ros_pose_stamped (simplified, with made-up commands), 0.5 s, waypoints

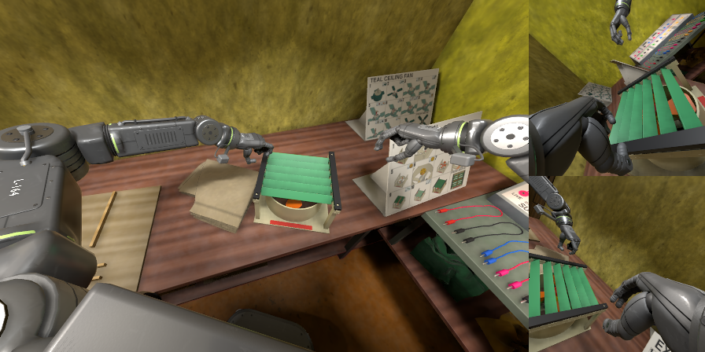R 557 -195 1091, 13 31 -94, 68 66 31, 25, tips 13 20 104, 20 58 105, 6 58 105, -9 34 55, -18 33 50. L 556 137 990, 17 -24 -95, -53 79 -30, 20, tips 13 -17 91, 14 -62 92, 5 -36 62, -9 -34 55, -18 -32 50. Base. Head 14 49. Camera 129 19 1412, 64 16 -75, 25 -97 0
right_pose: {position: {x: 0.5568, y: -0.1951, z: 1.0905}, orientation: {x: 0.375, y: 0.911, z: 0.171, w: 0.001}}
right_gripper: {position: 0.0254}
right_thumb: {thumb_x: 0.0126, thumb_y: 0.0203, thumb_z: 0.1042}
right_index: {index_x: 0.0201, index_y: 0.0585, index_z: 0.1053}
right_middle: {middle_x: 0.0057, middle_y: 0.0580, middle_z: 0.1053}
right_ring: {ring_x: -0.0087, ring_y: 0.0340, ring_z: 0.0551}
right_little: {little_x: -0.0178, little_y: 0.0330, little_z: 0.0500}
left_pose: {position: {x: 0.5562, y: 0.1374, z: 0.9904}, orientation: {x: -0.287, y: 0.946, z: -0.143, w: 0.047}}
left_gripper: {position: 0.0201}
left_thumb: {thumb_x: 0.0134, thumb_y: -0.0166, thumb_z: 0.0908}
left_index: {index_x: 0.0139, index_y: -0.0623, index_z: 0.0917}
left_middle: {middle_x: 0.0054, middle_y: -0.0363, middle_z: 0.0620}
left_ring: {ring_x: -0.0086, ring_y: -0.0342, ring_z: 0.0553}
left_little: {little_x: -0.0182, little_y: -0.0324, little_z: 0.0495}
base: {forward: 0.0000, left: 0.0000, turn_left: 0.000}
head: {pan: 0.248, tilt: 0.850}

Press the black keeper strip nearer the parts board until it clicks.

right_pose: {position: {x: 0.5570, y: -0.1952, z: 1.0904}, orientation: {x: 0.375, y: 0.911, z: 0.171, w: 0.002}}
right_gripper: {position: 0.0257}
right_index: {index_x: 0.0200, index_y: 0.0585, index_z: 0.1053}
right_middle: {middle_x: 0.0057, middle_y: 0.0580, middle_z: 0.1054}
right_ring: {ring_x: -0.0088, ring_y: 0.0342, ring_z: 0.0546}
right_little: {little_x: -0.0183, little_y: 0.0331, little_z: 0.0494}
left_pose: {position: {x: 0.5559, y: 0.1367, z: 0.9904}, orientation: {x: -0.297, y: 0.942, z: -0.150, w: 0.050}}
left_gripper: {position: 0.0197}
left_thumb: {thumb_x: 0.0189, thumb_y: -0.0196, thumb_z: 0.0918}
left_index: {index_x: 0.0139, index_y: -0.0654, index_z: 0.0926}
left_middle: {middle_x: 0.0054, middle_y: -0.0363, middle_z: 0.0645}
left_ring: {ring_x: -0.0086, ring_y: -0.0342, ring_z: 0.0555}
left_little: {little_x: -0.0177, little_y: -0.0324, little_z: 0.0488}
base: {forward: 0.0000, left: -0.0002, turn_left: 0.000}
head: {pan: 0.246, tilt: 0.849}
